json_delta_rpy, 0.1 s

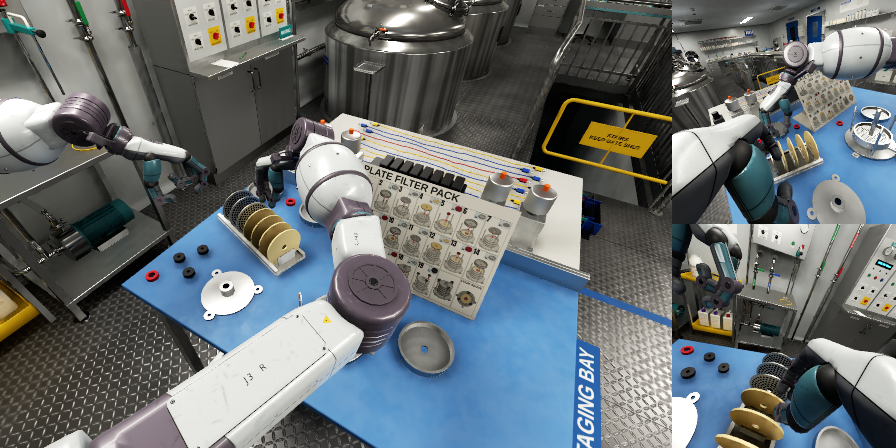R 815 47 166, -23 6 -97, 32 95 -1, 14, tips 22 40 153, 30 75 155, 6 76 154. L 636 150 251, -13 -34 -93, -94 35 0, 23, tips 24 -28 133, 25 -90 136, 8 -54 92. Base. Camera 243 -471 773, 65 34 -68, 48 -88 2

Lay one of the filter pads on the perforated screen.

{"right": {"position": {"x": 0.6, "y": 4.5, "z": -0.7}, "rotation": {"roll": -0.1, "pitch": 0.0, "yaw": 0.4}}, "left": {"grip": 0.21}}
